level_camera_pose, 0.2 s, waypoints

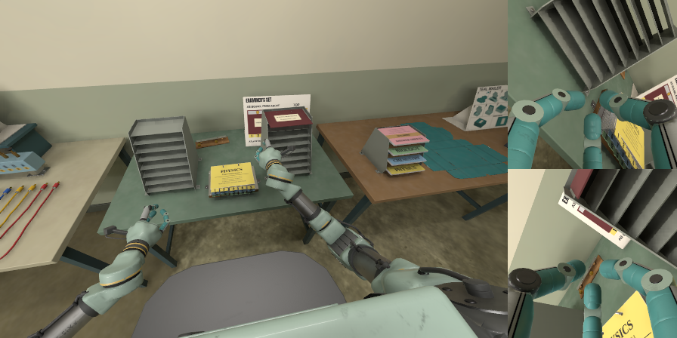R 48 477 571, -15 23 96, 4 97 -23, 18, tips 0 -16 146, 14 9 147, -15 9 147. L -353 558 307, -15 34 93, -6 -94 33, 17, tips 0 17 147, 14 -9 147, -15 -8 147. Base. Head -9 47. Camera 719, 0 73 68, 100 0 0
R512619393485523596504597477018t500500500i500500500m500500500 L412640327485534593494406533017t500500500i500500500m500500500 B500500500 E500500

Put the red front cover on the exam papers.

R524612402485522596504598478018i499500500m499500500 L412640327485534593495406533017t500500499i499499499 B499500500
